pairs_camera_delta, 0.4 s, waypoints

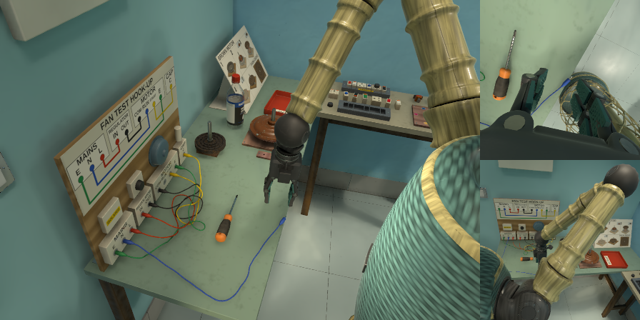R 114 101 1024, -6 75 65, 99 13 -6, 54. Camera 835, 2 -76 -65

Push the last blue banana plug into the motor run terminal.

position x=+2 y=+36 z=+2 rotation rx=+0.1 ry=+0.6 rz=-0.8
